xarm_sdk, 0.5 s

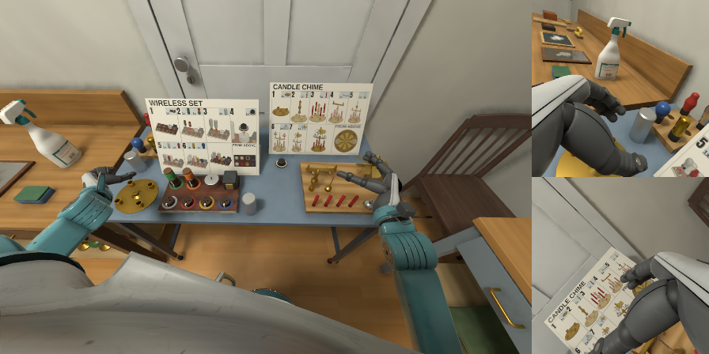R 491 -120 261, 61 79 -6, 79 -61 -6, 96, tips 15 -12 123, 21 106 124, 4 106 125. L 342 575 163, 83 10 -55, 11 -99 -1, 60, tips 15 -9 125, 21 -84 125, 4 -85 125. Base. Camera 122 21 626, 58 17 -80, 28 -96 0
right.set_servo_cartesian([491.1, -120.3, 260.7, -134.6, -85.5, 7.1])
right.set_gripper_position(850)
right.move_thumb(15.0, -12.0, 123.1)
right.move_index(21.2, 105.6, 124.3)
right.move_middle(4.0, 106.3, 125.3)
left.set_servo_cartesian([341.8, 575.1, 162.8, -178.6, -56.8, 5.1])
left.set_gripper_position(532)
left.move_thumb(15.0, -9.4, 124.5)
left.move_index(21.2, -84.3, 125.5)
left.move_middle(4.1, -84.6, 125.2)
base.move(0.0, 0.0, 0.0)

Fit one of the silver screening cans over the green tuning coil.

right.set_servo_cartesian([491.5, -120.1, 260.9, -134.8, -85.5, 7.2])
left.set_servo_cartesian([350.7, 698.1, 148.3, -180.1, -55.4, -9.8])
left.set_gripper_position(531)
left.move_thumb(15.1, -9.2, 124.5)
left.move_index(20.7, -84.9, 125.4)
left.move_middle(4.1, -84.8, 125.2)
base.move(0.0, 0.3, 0.0)
